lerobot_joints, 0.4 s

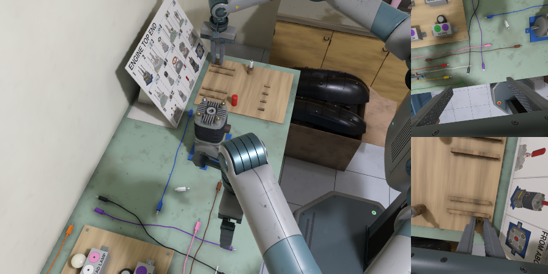R joints 96 37 -114 64 -76 74 -66, 744 -371 844, 0 0 -100, 100 0 0, 19. L joints 116 63 -92 111 -71 105 -129, 505 375 1101, 0 0 -100, 1 -100 0, 128. Torso joints 650. Base. Camera 466 737 1924, 16 -55 -82, -96 -29 0
{"right_j1.pos": 96.3, "right_j2.pos": 37.1, "right_j3.pos": -114.5, "right_j4.pos": 64.0, "right_j5.pos": -76.0, "right_j6.pos": 73.8, "right_j7.pos": -66.0, "right_grip.pos": 15, "left_j1.pos": 115.9, "left_j2.pos": 62.8, "left_j3.pos": -91.8, "left_j4.pos": 111.4, "left_j5.pos": -71.0, "left_j6.pos": 105.0, "left_j7.pos": -128.7, "left_grip.pos": 100, "t1.pos": 650.4, "forward.pos": 0.0, "left.pos": 0.0, "turn_left.pos": 0.0}

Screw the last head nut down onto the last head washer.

{"right_j1.pos": 96.0, "right_j2.pos": 37.0, "right_j3.pos": -114.5, "right_j4.pos": 63.7, "right_j5.pos": -76.1, "right_j6.pos": 73.6, "right_j7.pos": -66.0, "right_grip.pos": 15, "left_j1.pos": 115.9, "left_j2.pos": 62.8, "left_j3.pos": -91.8, "left_j4.pos": 111.5, "left_j5.pos": -71.0, "left_j6.pos": 105.0, "left_j7.pos": -128.7, "left_grip.pos": 100, "t1.pos": 650.4, "forward.pos": 0.0, "left.pos": 0.0, "turn_left.pos": 0.0}
